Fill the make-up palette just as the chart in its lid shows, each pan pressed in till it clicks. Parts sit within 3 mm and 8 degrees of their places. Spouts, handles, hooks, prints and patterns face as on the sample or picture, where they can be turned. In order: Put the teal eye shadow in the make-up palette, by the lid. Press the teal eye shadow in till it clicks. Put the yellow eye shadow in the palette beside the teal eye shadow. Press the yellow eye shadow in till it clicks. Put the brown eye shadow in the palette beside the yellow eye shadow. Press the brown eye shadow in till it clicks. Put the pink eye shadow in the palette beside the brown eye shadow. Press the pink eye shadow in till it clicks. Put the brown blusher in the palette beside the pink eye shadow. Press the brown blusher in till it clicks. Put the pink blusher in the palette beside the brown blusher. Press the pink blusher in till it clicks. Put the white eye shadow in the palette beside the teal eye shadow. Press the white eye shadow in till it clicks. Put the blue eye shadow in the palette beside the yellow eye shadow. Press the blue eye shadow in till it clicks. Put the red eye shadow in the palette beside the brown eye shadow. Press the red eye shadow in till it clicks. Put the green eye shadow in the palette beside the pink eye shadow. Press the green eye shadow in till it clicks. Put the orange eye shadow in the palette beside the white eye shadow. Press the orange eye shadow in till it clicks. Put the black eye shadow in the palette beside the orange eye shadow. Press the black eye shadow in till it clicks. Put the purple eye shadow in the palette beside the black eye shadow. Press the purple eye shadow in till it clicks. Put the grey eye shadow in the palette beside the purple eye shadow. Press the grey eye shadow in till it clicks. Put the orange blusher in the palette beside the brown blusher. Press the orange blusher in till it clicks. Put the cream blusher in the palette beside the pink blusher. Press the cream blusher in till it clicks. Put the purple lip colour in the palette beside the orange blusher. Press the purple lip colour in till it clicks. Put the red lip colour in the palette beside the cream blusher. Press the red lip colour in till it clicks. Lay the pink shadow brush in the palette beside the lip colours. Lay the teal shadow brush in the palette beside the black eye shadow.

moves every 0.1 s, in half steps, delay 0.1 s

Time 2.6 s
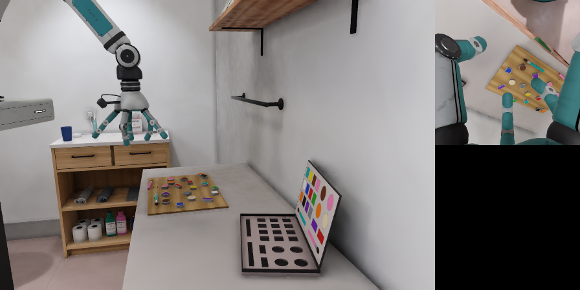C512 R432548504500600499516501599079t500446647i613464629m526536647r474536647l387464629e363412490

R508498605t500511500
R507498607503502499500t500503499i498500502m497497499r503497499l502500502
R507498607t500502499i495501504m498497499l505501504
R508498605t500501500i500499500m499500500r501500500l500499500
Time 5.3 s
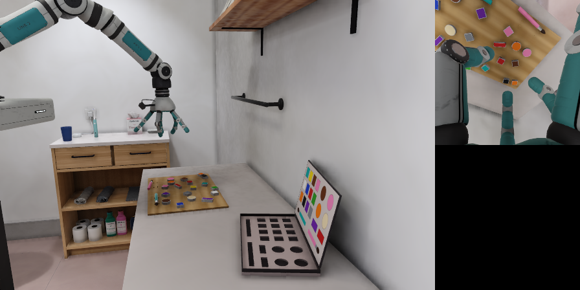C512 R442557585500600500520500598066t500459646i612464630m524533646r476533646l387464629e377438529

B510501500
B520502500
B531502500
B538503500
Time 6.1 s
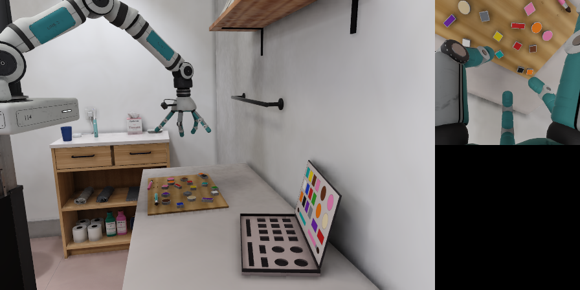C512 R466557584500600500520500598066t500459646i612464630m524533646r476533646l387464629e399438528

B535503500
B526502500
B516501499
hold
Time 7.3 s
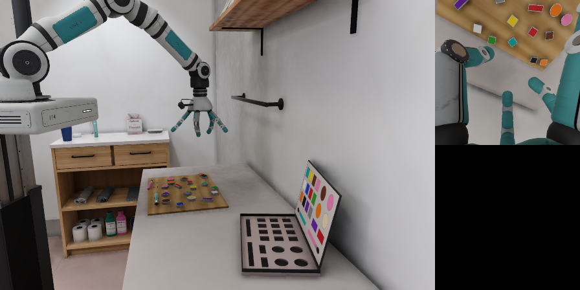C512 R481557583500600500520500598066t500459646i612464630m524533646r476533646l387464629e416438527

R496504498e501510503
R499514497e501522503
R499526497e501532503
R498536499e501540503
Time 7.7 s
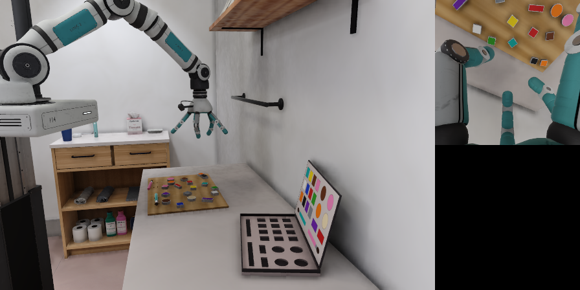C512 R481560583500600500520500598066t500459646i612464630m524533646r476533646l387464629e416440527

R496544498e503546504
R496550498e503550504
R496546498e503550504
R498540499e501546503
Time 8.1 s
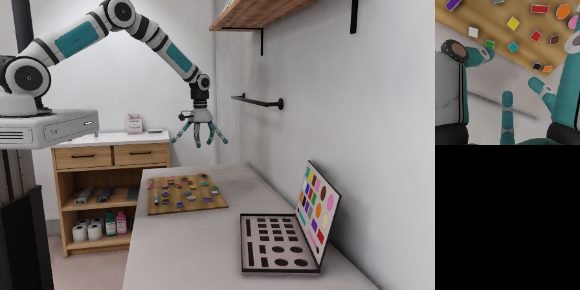C512 R481571583500600500520500598066t500459646i612464630m524533646r476533646l387464629e416449528

R499536497e501544503
R497538496e501544503
R496538498e501544503
R498538499e501544503
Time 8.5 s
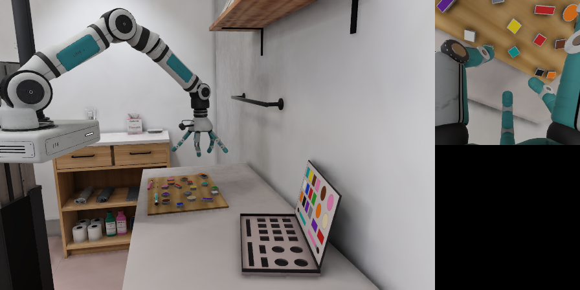C512 R481580583500600500520500598066t500459646i612464630m524533646r476533646l387464629e416458528

R498536499e501544503
R497536496e501544503
R496538498e501544503
R498538499e501544503
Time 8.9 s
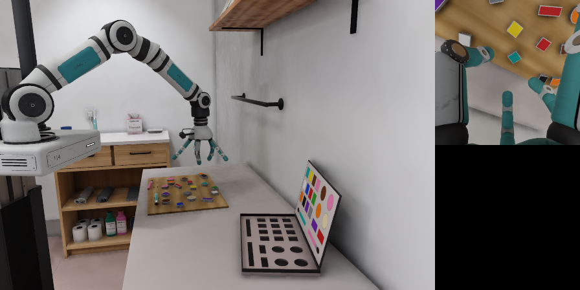C512 R481588583500600500520500598066t500459646i612464630m524533646r476533646l387464629e416467528

R498538499e501544503
R499538497e502544501
R497538496e502544501
R496538498e501544503
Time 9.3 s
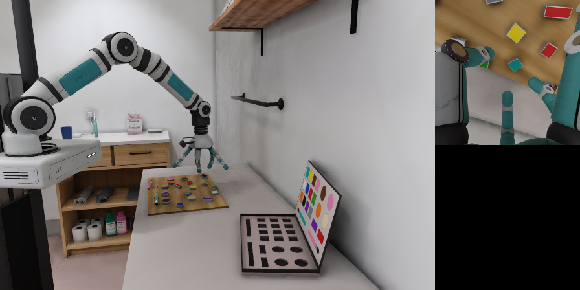C512 R481597583500600500520500598066t500459646i612464630m524533646r476533646l387464629e416476528

R498538499e501544503
R498532499e499542502
R498524499e498536499
R496512498e498522499
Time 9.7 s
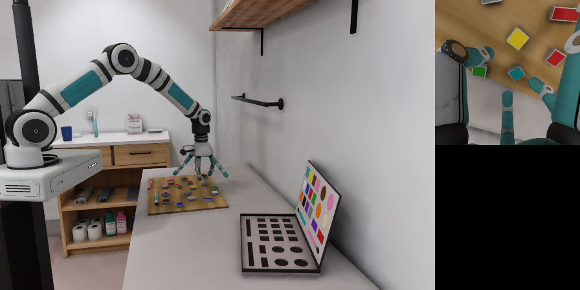C512 R481605583500600500520500598066t500459646i612464630m524533646r476533646l387464629e416485528

hold
hold
hold
hold
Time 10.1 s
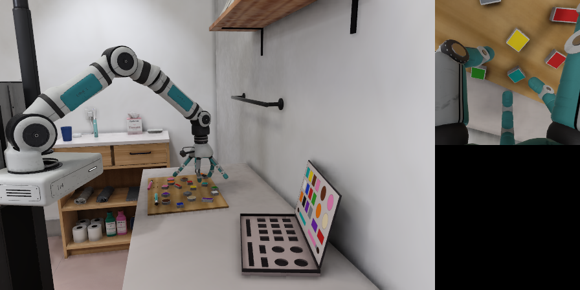C512 R481606583500600500520500598066t500459646i612464630m524533646r476533646l387464629e416487527

hold
R502522501
R504544505
R504542505
R501526503t500501500i501499499m499499500r501499500
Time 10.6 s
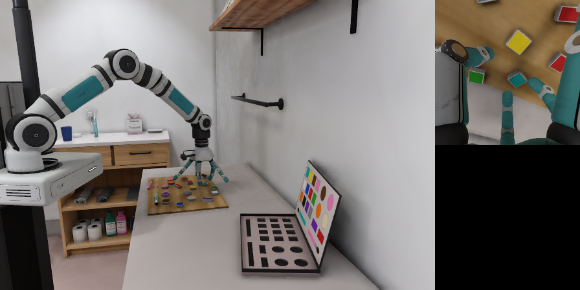C512 R481611584500600500520500598066t500459646i612464630m524533646r476533646l387464629e418491529

R498514499t500505500m497496500r503496500
R498506499t500508500m495493500r505493500
Rt500510500i501500499m494492500r506492500
Rt500503499i500501500m498498499r502498499l502500501
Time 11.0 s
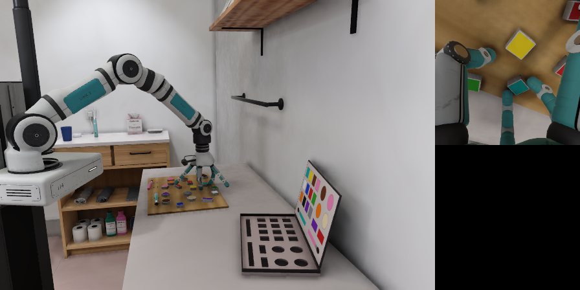C512 R482616584500600500520500598058t500463646i612463630m522530647r478530647l387464629e419493530

Rt500501499i498501502m499499499r501499499l505501504
Ri497501502l505502505
Rt500502500i498500502m498498500r502498500l503501503
Rl505502504
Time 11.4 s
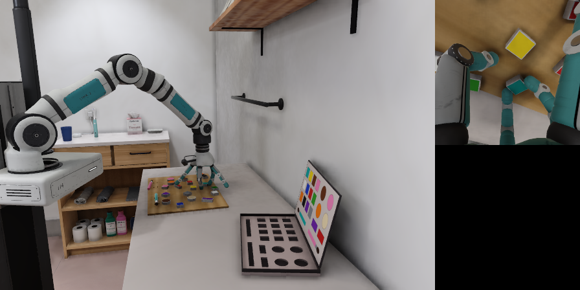C512 R482616584500600500520500598051t500467646i609465633m520527646r480527646l391464632e419493530

Rl501500501
Ri501500499
Rl496499497
hold
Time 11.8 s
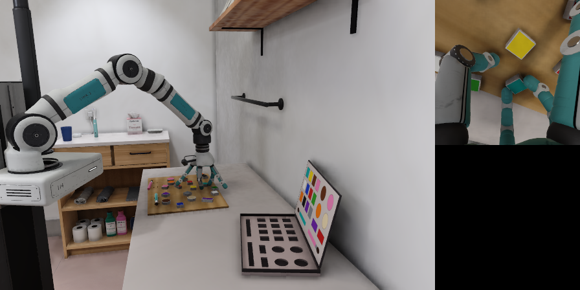C512 R482616584500600500520500598048t500469646i607465635m520526646r480526646l396466637e419493530

hold
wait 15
R497488496
R499476497
R505466491500508500500
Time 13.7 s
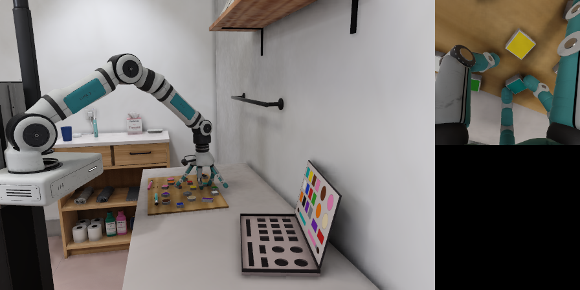C512 R482615584500600500520500598048t500469646i605466637m520525646r480526646l393465634e419493530

R511464481500516500500
R523470462500526500500
R537480445500532500500
R552492426500536500500
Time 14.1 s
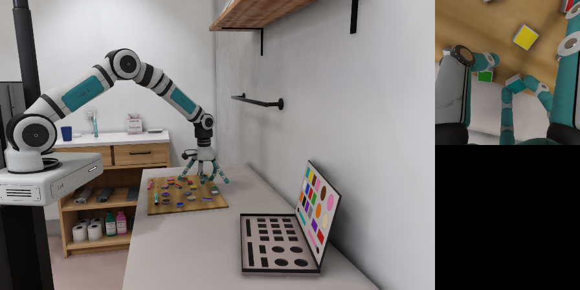C512 R485608580500600500531500595048t500469646i605466637m520525646r480526646l393465634e418489526

R562496418500536500500
R565496412500536500500
R564498410500538500500
R564498410498538499500
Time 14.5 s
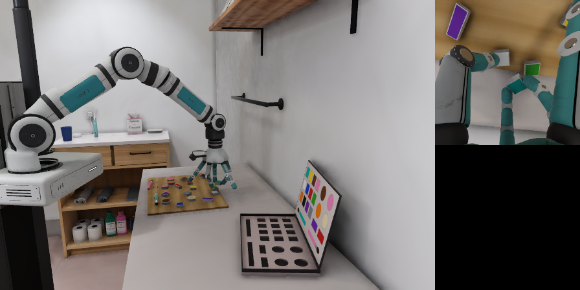C512 R497607563500600500556500583048t500469646i605466637m520525646r480525646l393465634e424489518

R565498411498536499500
R565498412501536498500
R563496411501536498500
R564496410498536499500
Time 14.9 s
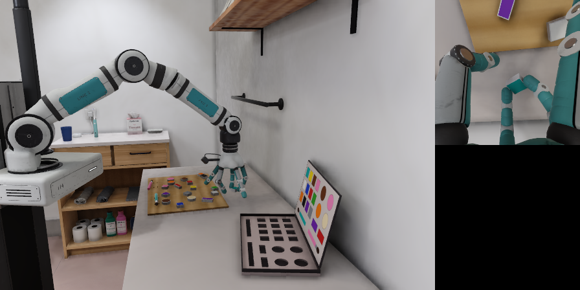C512 R512608544500600500577500564048t500469646i605466637m520525646r480525646l392465634e431492509

R565498411498536499500
R565500412500536500500
R565498412501536498500
R563496411499536497500
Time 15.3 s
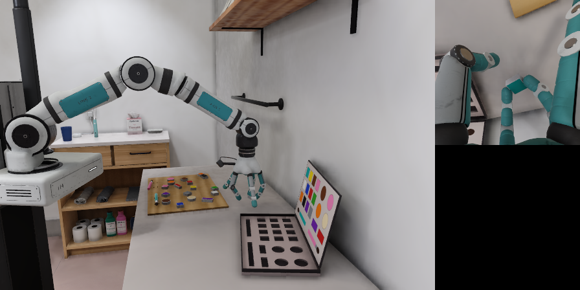C512 R526608524499600500591500541048t500469646i605466637m520525646r480525646l392465634e438499501

R558496416498538499500
R552498426500538500500
R546500438500536500500
R533500452499530497500
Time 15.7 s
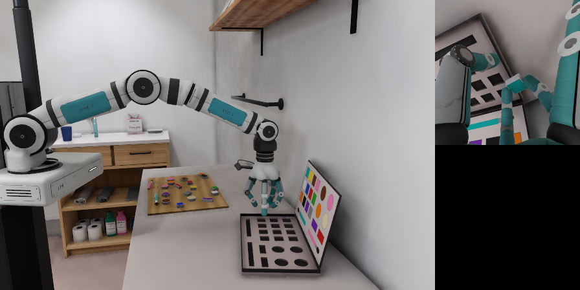C512 R539607506499600500599500514048t500469646i605466637m520525646r480525646l392465634e444509492

R521500466499524497500
R511498481501516498500
R505498491500506500500
hold
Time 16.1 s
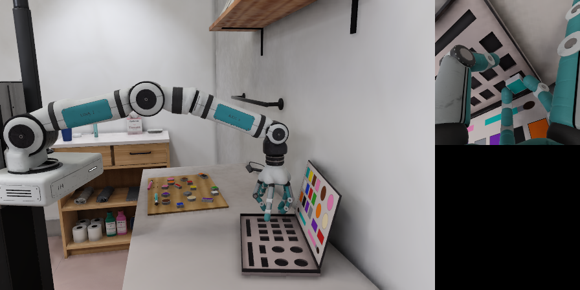C512 R544608498500600500600500495048t500469646i605466637m520525646r480525646l392465634e447516489

R498498499
hold
R496498498
hold
hold
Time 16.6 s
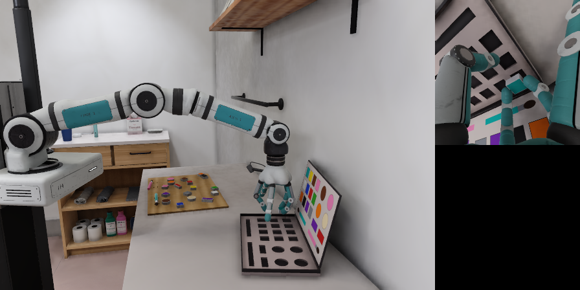C512 R545608498500600500600500495048t500469646i605466637m520525646r480525646l392465634e447517489

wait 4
R501502498
R505506498
R513512498500502500500
R515514497
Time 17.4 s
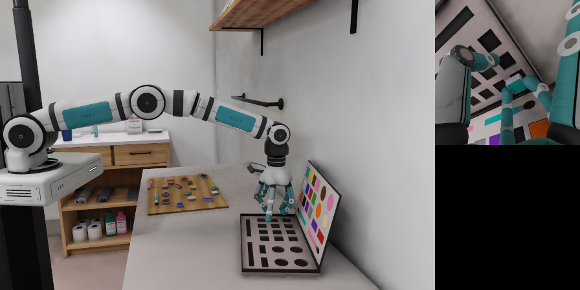C512 R545609498500600500600500495048t500469646i605466637m520525646r480525646l392465634e447519489

R511516497
R505510498
hold
hold
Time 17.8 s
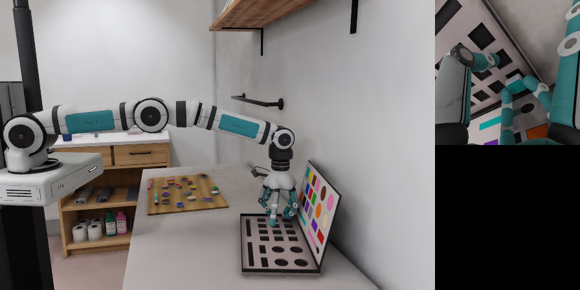C512 R549612498500600500600500494048t500469646i605466637m520525646r480525646l392465634e449528489

hold
hold
R496498498
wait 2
R496504498
R496508498500502500500
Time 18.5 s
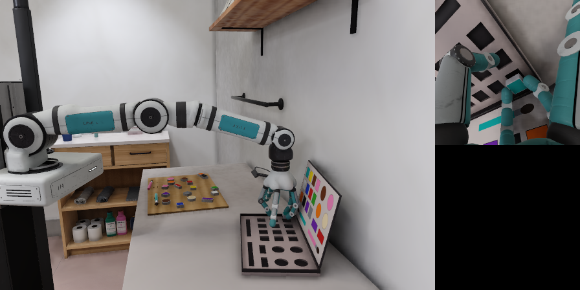C512 R549612498500600500600500494048t500469646i605466637m520525646r480525646l392465634e449529489

R496510498
R498506499
R496506498
R496506498
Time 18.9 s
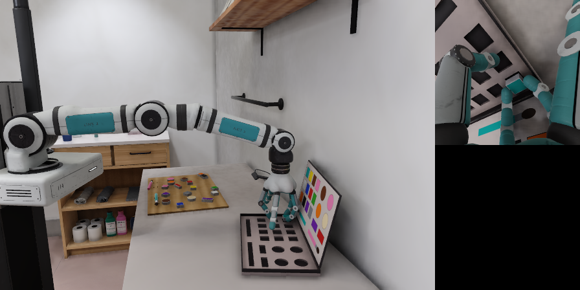C512 R549615498500600500600500493048t500469646i605466637m520525646r480525646l392465634e449531489

hold
hold
hold
hold
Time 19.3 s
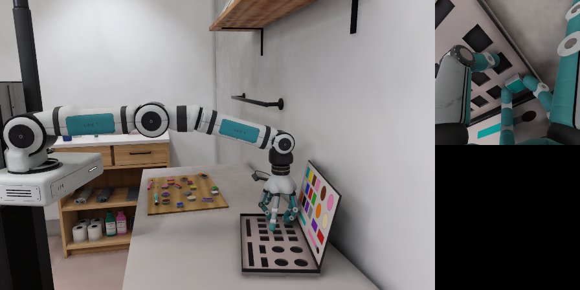C512 R549616498500600500600500493047t500469646i605466637m520525646r480525646l392465634e449532489

hold
R494498499
hold
hold
hold
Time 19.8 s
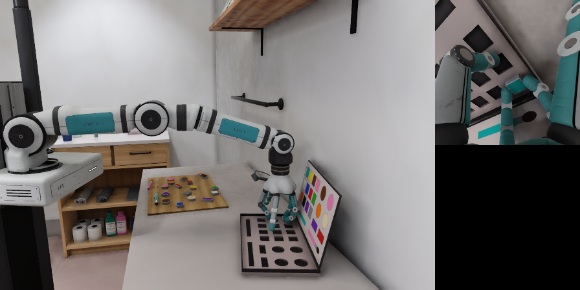C512 R549616498500600500600500493047t500469646i605466637m520525646r480525646l392465634e449530489

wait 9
R496500498i504499497
Rt500499500m499500500l499499499
Rt500496501i507498494m501503500r499503500l497499497
Rt500494501i506498494m502505500r498505500l496499496
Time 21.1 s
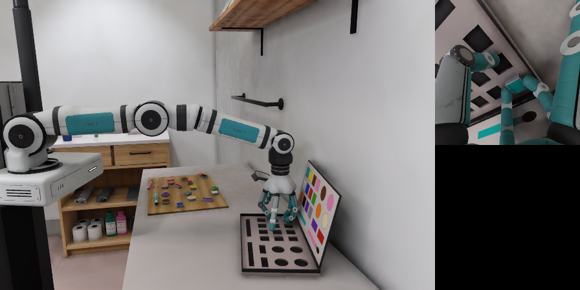C512 R549616498500600500600500493047t500469646i607465634m520525646r480525646l392465634e449531489

Ri504498496
Rt500496501i503499497m502505501r498505501
Rt500496501i503499497m502504501r498504501
R496498500t500501501m500501501r500500501l495498495
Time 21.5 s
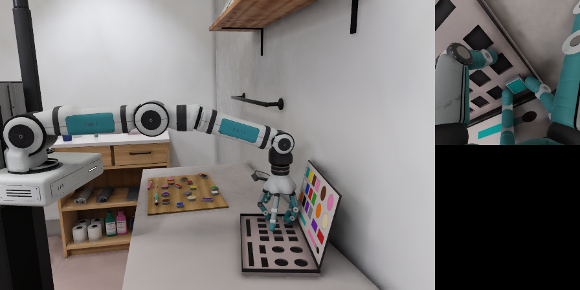C512 R549616498500600500600500493055t500464646i610464632m521529646r479529646l392465634e449531489

R496488500t500505500m498496500r503496500
R496476498t500509500m495493500r505493500
R499476497501500498500t500511500m494490500r507491500
R499486497500500496500t500512500m493490500r507490500
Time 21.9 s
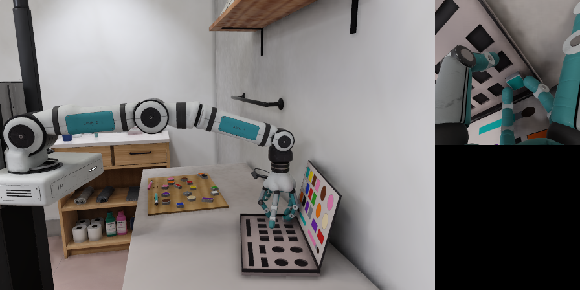C512 R549614498500600500600500493050t500468647i610464632m519527647r480527647l391465633e449529489

R499494497500500496500t500512500m493490500r507490500
R501492498500500496500t500506500m493491500r507491500
R501496498500498496500t500506500m497495500r504495500
R501498498500498496500t500503499m499498499r501498499
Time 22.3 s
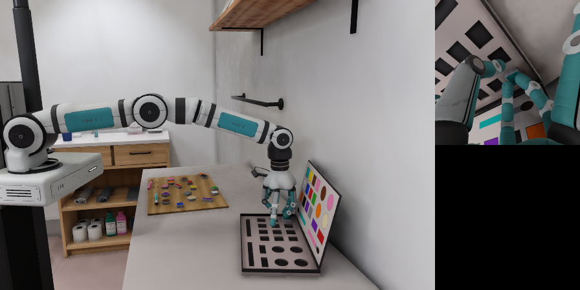C512 R549612498503600500600497493021t500482647i610464632m511515647r489515647l391465633e449525489

R501498498500500496500t500505498i501500499m498498498r502497498l498499498
R501498498500500496500t500501500i504499496m499499500r501498500l496499496
R501500498i504499496r501499500
R501500498i504499496l496499496
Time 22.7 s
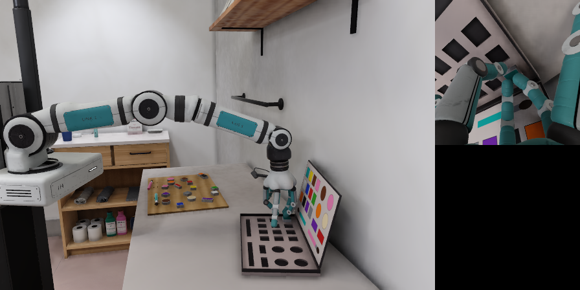C512 R550612498506600500600494494015t500485646i610465632m509513646r491513646l391465633e448523489

R501502498i504499496
R501504498
R498506499i504498496
R496510498
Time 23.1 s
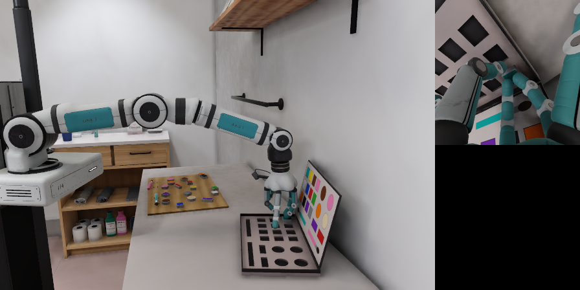C512 R551613498506600500600494494015t500485647i611465631m509513647r491512646l391465633e449525489

R494524499i503499497
R489540499i500500499
R488552498r500502501
R485560498i501500499
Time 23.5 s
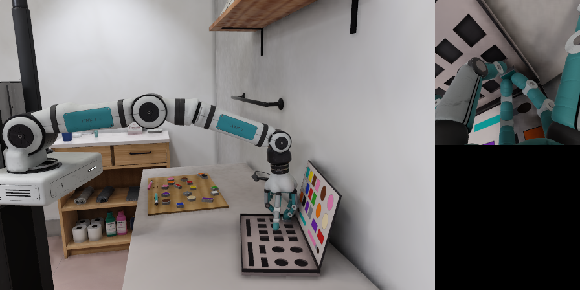C512 R552614498508600500599492494013t500485647i612464630m509511645r491510645l391465633e449525489

R482562499i504499496m499503502r501503502
R480560498i504499496m500506504r501506504
Rm500507505r501507505
Rm500507506r502508506
R479556497m500508506
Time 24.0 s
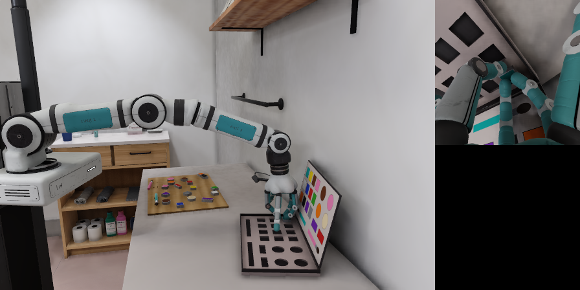C512 R552615498510599500599490494011t500485647i610464632m509508643r490508643l391465633e449526489

R479546497m500509506r502509506
R480532498m499508505r502509506
R483508498m499508505r502509505
R487486499t500498500m501509505r500509505
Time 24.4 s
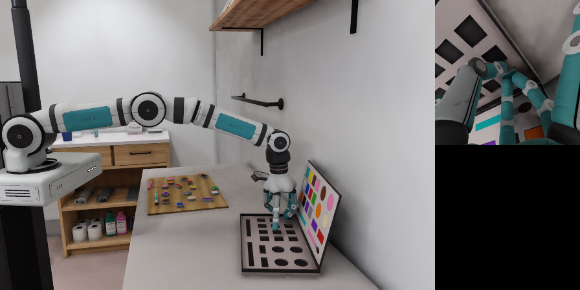C512 R551614498509600500599491494014t500485647i610465632m509512646r491512646l391465633e448524489

R484468505500498504500t500495500m503510503r497511503
R478456515t500491499m506509500r494509500
R460466531500498500500t500490499m507505497r492505497
R444486544501496503500t500489500m507504497r492504497
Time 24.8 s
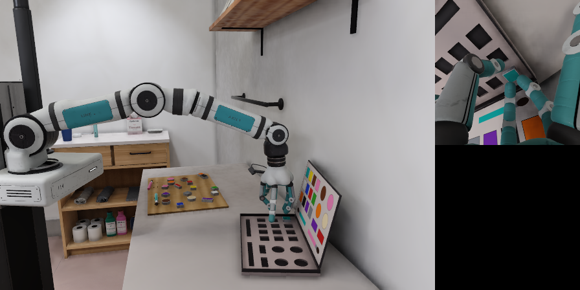C512 R547608501506600500600494495032t500478647i610465632m512523649r489523649l391465633e447517490

R431496558t500489500m507505498r492505498
R423498569499496502500t500488500m507508499r493507499
R416498573t500489500m507508500r493508500
R416496570501496503500m505506500r495506500
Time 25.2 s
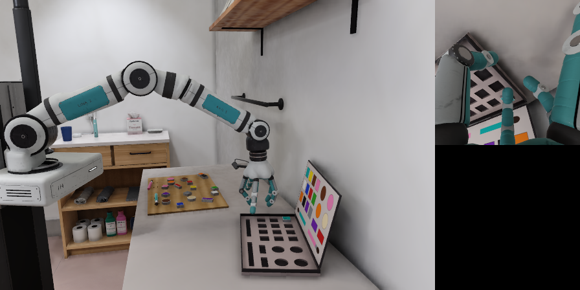C512 R535608512505600499600495498050t500466646i610465632m519527647r481527647l391465633e440502495

R417498571
R419498572501498503500
R416498573501496503500
R417498571
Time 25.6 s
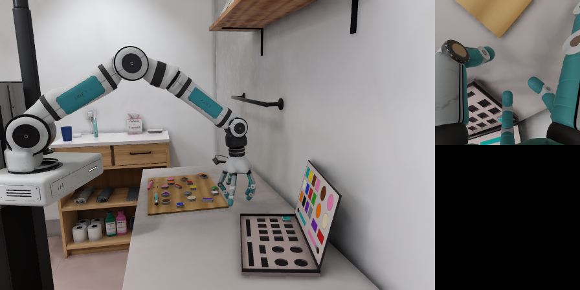C512 R515607531504600499600496500065t500459647i610465632m524533647r476533647l391465633e432490503

R417498571501496503500
R417498571
R418498574501496503500
R418498574
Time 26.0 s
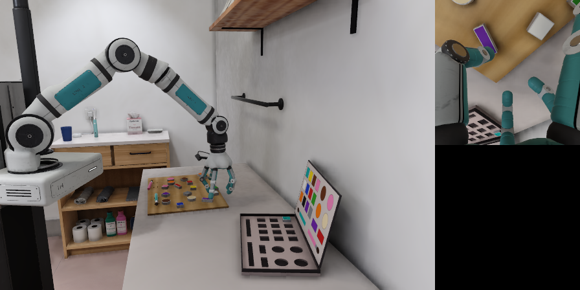C512 R497607547503600500600497503066t500459647i610465632m524533647r476533647l391465633e424483510

R417500571502496501500
R417498571502496501500
R420498570501496503500
R424498568
